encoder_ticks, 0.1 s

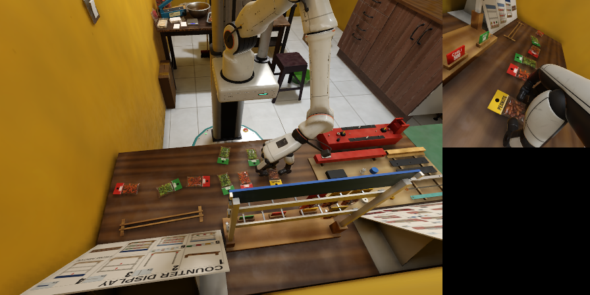R joints -26 40 113 145 -59 -2, 552 76 3, 17 0 -98, -3 -100 0, 23, tips 23 34 156, 24 97 156, 9 61 100, -14 57 89, -30 56 80. Torso joints 573. Base. Camera 940 -200 743, -60 9 -79, 13 99 1
1750,2509,3335,3698,1376,2030,23,23,34,156,24,97,156,9,61,100,-14,57,89,-30,56,80,573,0,0,2048

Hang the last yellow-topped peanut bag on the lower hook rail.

1751,2486,3340,3713,1362,2016,8,24,40,153,25,90,155,9,61,96,-14,58,85,-29,57,77,573,0,0,2048
